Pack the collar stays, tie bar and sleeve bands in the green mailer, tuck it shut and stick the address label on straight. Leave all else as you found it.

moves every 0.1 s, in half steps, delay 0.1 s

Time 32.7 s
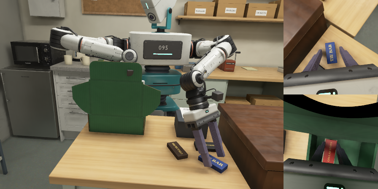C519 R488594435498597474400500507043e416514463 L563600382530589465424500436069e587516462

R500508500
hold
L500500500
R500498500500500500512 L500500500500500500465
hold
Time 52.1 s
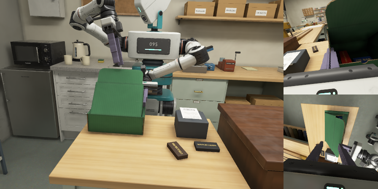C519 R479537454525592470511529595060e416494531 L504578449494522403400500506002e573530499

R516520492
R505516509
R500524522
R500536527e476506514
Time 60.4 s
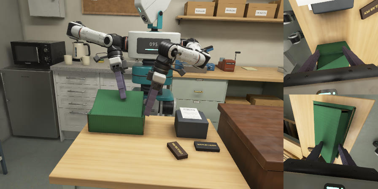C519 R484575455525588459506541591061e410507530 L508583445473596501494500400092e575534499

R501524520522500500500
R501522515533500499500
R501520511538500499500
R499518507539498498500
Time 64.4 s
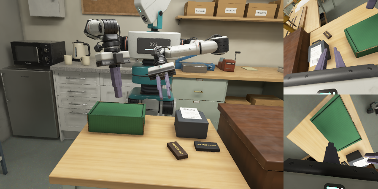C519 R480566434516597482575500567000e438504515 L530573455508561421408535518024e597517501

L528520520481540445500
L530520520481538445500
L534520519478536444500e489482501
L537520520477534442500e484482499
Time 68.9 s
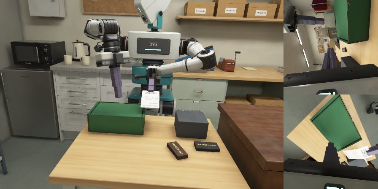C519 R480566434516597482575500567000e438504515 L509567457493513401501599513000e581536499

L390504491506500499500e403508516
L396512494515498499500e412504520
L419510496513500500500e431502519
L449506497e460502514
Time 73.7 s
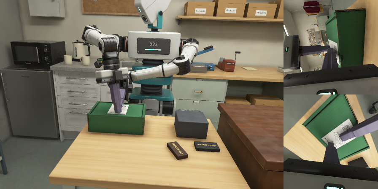C519 R479582435516597482575500567000e435511514 L478581448494524403501597524000e554545506

L500512536
L499512534
L499512534e495500503
L499512530
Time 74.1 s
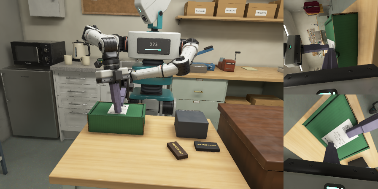C519 R479582435516597482575500567000e435511514 L478581454494524403501597524000e554546506

L499512525
hold
hold
hold
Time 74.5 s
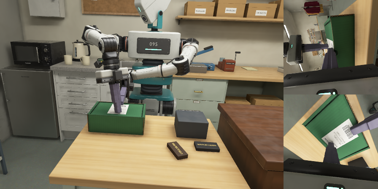C519 R479582435516597482575500567000e435511514 L479581457494524403501597524000e553546506

R499496498 L498494505
R497476499 L498474501
R494454501 L504444491502502499500
R482440509 L510424484500506500540
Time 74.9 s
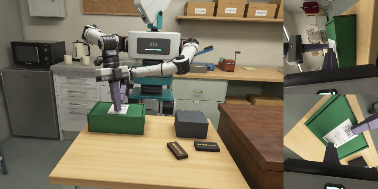C519 R478579434516597482575500567000e435510514 L478577457494526404501597526000e554544506

R457434522 L523418470500508500540e550444475
R432430530500500500540 L537418461500508500540
R418430537500500500540 L545418457500500500540
R413434541500500500540e439466549 L549424455500492500540
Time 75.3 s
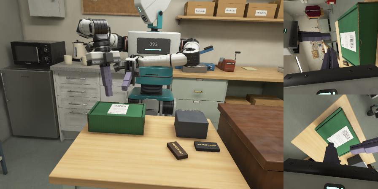C519 R467564439516597482575500566000e428503519 L485559450489526404503597526012e564533501

R411438541502500499540 L540442464500490500540
R416444538502500499540 L527464478500494500540
R437460530500500500540 L512484489498496501528
R460476518501500502540 L503496496498498501500
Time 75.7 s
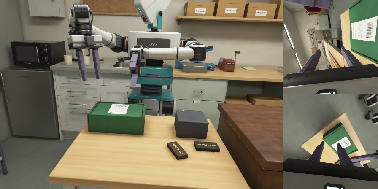C519 R449551448517597481575500566060e415497530 L492548444494527404501596527090e571527499

R481490507
hold
R500502500 L500500500
hold
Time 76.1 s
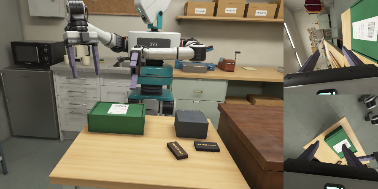C519 R445549449516597482575500566090e412497533 L492548443494526404501597526090e571527499

hold
hold
hold
hold
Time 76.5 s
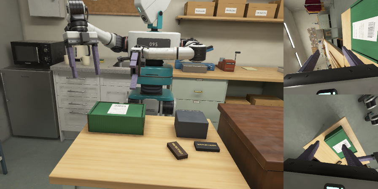C519 R445549450516597482575500566090e412497533 L492548444494526404501597526090e570527499

hold
hold
hold
hold
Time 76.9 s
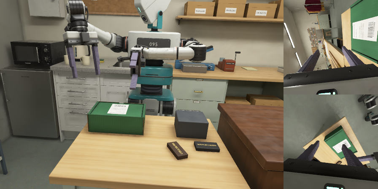C519 R445549450516597482575500566090e412497532 L492548444494526404501597526090e570527499

done
